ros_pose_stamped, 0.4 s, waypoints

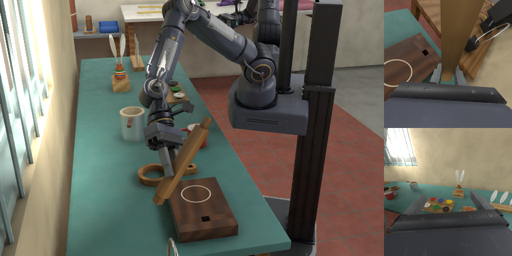R 343 -391 278, 72 69 -7, 69 -72 6, 110. L 194 768 158, -42 61 -67, 36 79 50, 28. Base. Camera -75 1636 714, 22 -87 -43, -97 -25 0
right_pose: {position: {x: 0.3434, y: -0.3913, z: 0.2780}, orientation: {x: -0.671, y: -0.291, z: -0.641, w: 0.233}}
right_gripper: {position: 0.1100}
left_pose: {position: {x: 0.1942, y: 0.7677, z: 0.1580}, orientation: {x: -0.108, y: -0.908, z: -0.307, w: 0.265}}
left_gripper: {position: 0.0276}
base: {forward: 0.0000, left: 0.0000, turn_left: 0.000}

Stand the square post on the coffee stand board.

right_pose: {position: {x: 0.3437, y: -0.3914, z: 0.2779}, orientation: {x: -0.671, y: -0.291, z: -0.641, w: 0.233}}
left_pose: {position: {x: 0.1462, y: 0.7644, z: 0.1499}, orientation: {x: -0.326, y: -0.835, z: -0.274, w: 0.347}}
left_gripper: {position: 0.0010}
base: {forward: -0.0001, left: 0.0000, turn_left: 0.000}
